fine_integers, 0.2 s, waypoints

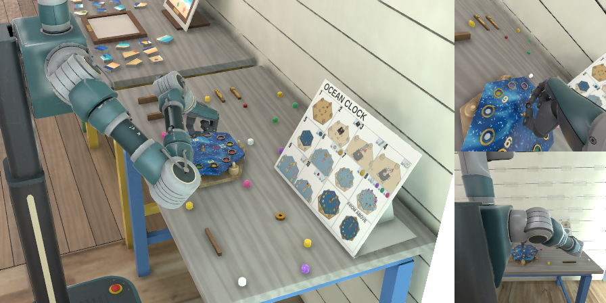R 412 -80 84, 1 -2 -100, 99 17 0, 3, tips 18 34 107, 19 58 108, 6 44 65, -10 42 58, -22 41 53. Base. Camera -107 -1538 1049, 32 77 -55, 93 -38 0
41161,-7955,8363,20190,23879,-134,260,1754,3357,10672,1855,5830,10808,637,4404,6533,-1029,4223,5829,-2173,4103,5311,0,0,0

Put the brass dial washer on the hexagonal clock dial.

40656,-9492,7531,20204,23873,-211,0,1755,3657,10473,1864,5521,10652,637,4404,6633,-1020,4118,6032,-2135,4000,5476,-31,57,6
